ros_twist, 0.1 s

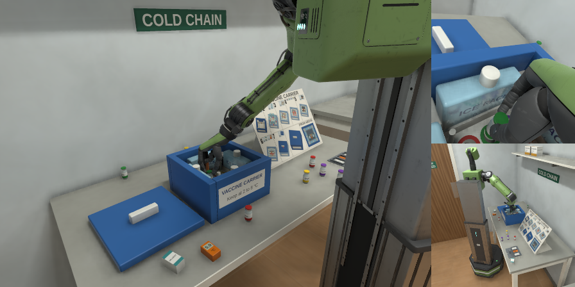R 266 -361 103, 8 20 -98, 92 -39 0, 7, tips 16 31 124, 16 62 126, 7 45 62, -10 43 55. Base. Camera 359 452 548, -13 -91 -39, -99 16 -4

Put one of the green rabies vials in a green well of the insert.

twist: {linear: {x: -0.013, y: -0.004, z: -0.010}, angular: {x: -0.04, y: -0.07, z: 0.08}}
gripper: {position: 0.000}
thumb: {thumb_x: 0.000, thumb_y: 0.000, thumb_z: 0.000}
index: {index_x: 0.000, index_y: 0.000, index_z: 0.000}
middle: {middle_x: 0.000, middle_y: 0.000, middle_z: 0.000}
ring: {ring_x: 0.000, ring_y: 0.000, ring_z: 0.000}
cmd_vel: {linear: {x: 0.000, y: 0.000}, angular: {z: 0.00}}
